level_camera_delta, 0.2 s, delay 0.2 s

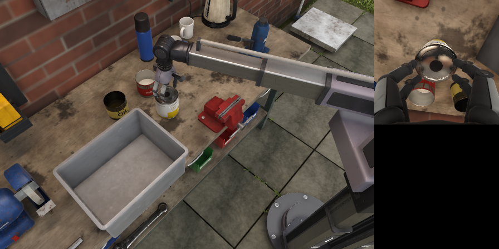R -88 962 823, -3 100 2, -48 0 -88, 71, tips 19 -46 147, 18 41 147, -18 41 147, -18 -41 147. Camera 1110, 0 83 56, 100 -1 0

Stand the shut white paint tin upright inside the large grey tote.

R501488499515500527549t500477500i500526500m500526500r500474500
